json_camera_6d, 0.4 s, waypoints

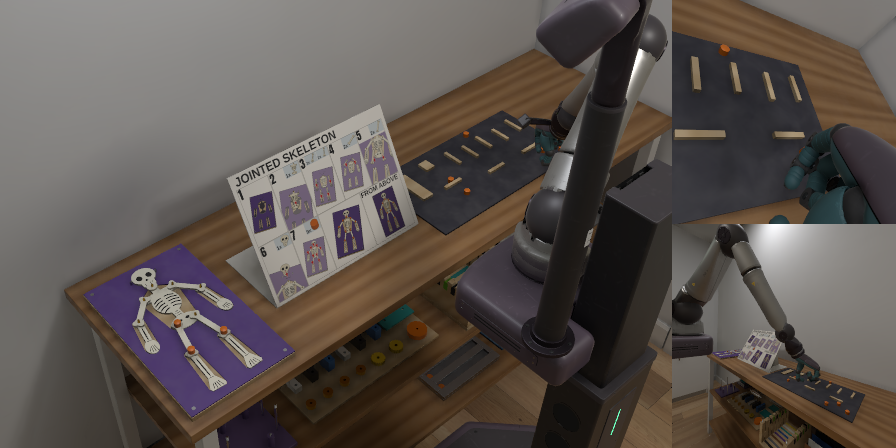R 501 -161 2117, -2 75 66, -4 -66 75, 12, tips 17 28 106, 18 66 108, 6 44 75, -10 41 65, -22 39 59. Base. Camera 1364, 0 -75 -66
{"arm": {"position": [0.501, -0.161, 2.117], "rotation": [-0.999, 0.012, -0.037, -0.036, -0.660, 0.751], "gripper": 0.012, "thumb": [0.017, 0.028, 0.106], "index": [0.018, 0.066, 0.108], "middle": [0.006, 0.044, 0.075], "ring": [-0.010, 0.041, 0.065], "little": [-0.022, 0.039, 0.059]}, "base": [0.000, 0.000, 0.000]}

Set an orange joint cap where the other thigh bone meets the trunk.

{"arm": {"position": [0.600, -0.211, 2.231], "rotation": [-0.981, -0.136, 0.138, 0.193, -0.652, 0.733], "gripper": 0.013, "thumb": [0.017, 0.027, 0.106], "index": [0.018, 0.067, 0.108], "middle": [0.006, 0.044, 0.075], "ring": [-0.010, 0.041, 0.066], "little": [-0.021, 0.039, 0.059]}, "base": [0.000, 0.000, 0.000]}
